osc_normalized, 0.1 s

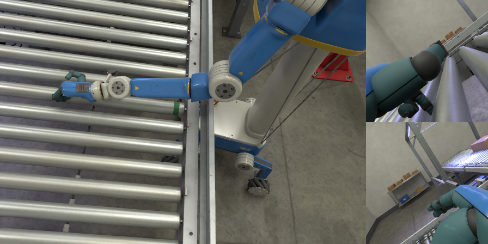R 493 22 440, 44 86 -24, 89 -45 2, 96, tips 15 -12 123, 21 106 124, 4 106 125. L 672 392 -1, 56 10 -82, -76 -32 -56, 0, tips 63 -57 51, 16 -53 126, 6 -43 75. Camera 296 949 942, -3 -53 -85, -97 -20 16

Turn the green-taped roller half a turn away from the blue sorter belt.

[0.000, 0.000, 0.000, 0.000, 0.000, 0.000, -1.00, 0.000, 0.000, 0.000, 0.000, 0.000, 0.000, 0.000, 0.000, 0.000, 0.001, 0.000, -0.003, 0.000, 0.000, 0.000, 1.00, 0.000, 0.000, 0.000, 0.000, 0.000, 0.000, 0.000, 0.000, 0.000]
